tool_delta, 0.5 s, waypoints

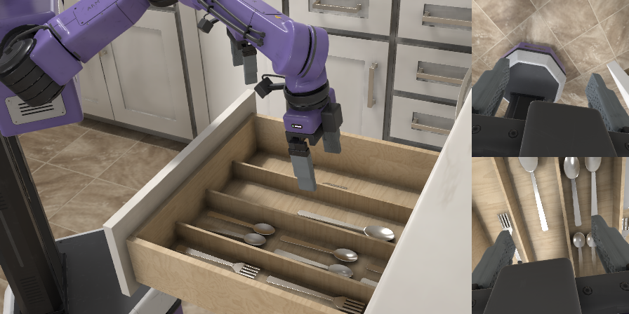R 92 572 785, 14 99 0, -50 7 -86, 94. L -32 615 1246, 0 100 0, 26 0 -96, 94. Camera 728, -5 57 82, 100 8 0

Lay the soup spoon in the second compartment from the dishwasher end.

R495504492499500500500 L500500499
